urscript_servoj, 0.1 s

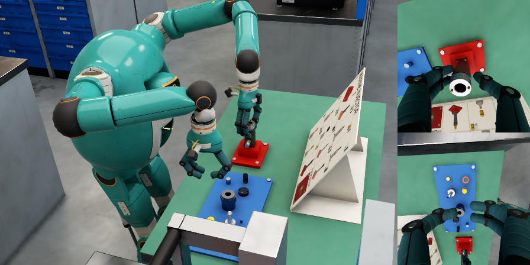R joints 101 90 -82 97 -73 94 29, 437 -399 1088, 0 -1 -100, -100 0 0, 20, tips 0 -19 129, 12 18 130, -12 18 130. L joints 115 31 -94 86 -70 73 149, 452 -38 1004, 3 -3 -100, 25 97 -3, 37, tips 0 27 145, 12 -27 147, -12 -28 147. Torso joints 483. Base. Camera 787 -1260 1849, -32 76 -56, 94 34 -7
servoj([1.7700, 1.5731, -1.4323, 1.6922, -1.2723, 1.6342, 0.5006]) # right
rq_move(215) # right
set_thumb([0.000, -0.019, 0.129]) # right
set_index([0.012, 0.018, 0.130]) # right
set_middle([-0.012, 0.018, 0.130]) # right
servoj([2.0056, 0.5391, -1.6343, 1.4930, -1.2140, 1.2772, 2.5996]) # left
rq_move(180) # left
set_thumb([0.000, 0.027, 0.145]) # left
set_index([0.012, -0.027, 0.147]) # left
set_middle([-0.012, -0.028, 0.147]) # left
set_torso([0.483])
set_base([0.000, 0.000, 0.0000])

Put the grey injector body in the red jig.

set_index([0.012, 0.018, 0.131]) # right
set_middle([-0.012, 0.018, 0.131]) # right
servoj([2.0065, 0.5388, -1.6339, 1.4933, -1.2137, 1.2773, 2.6003]) # left
rq_move(170) # left
set_thumb([0.000, 0.030, 0.146]) # left
set_index([0.012, -0.030, 0.147]) # left
set_middle([-0.012, -0.030, 0.147]) # left
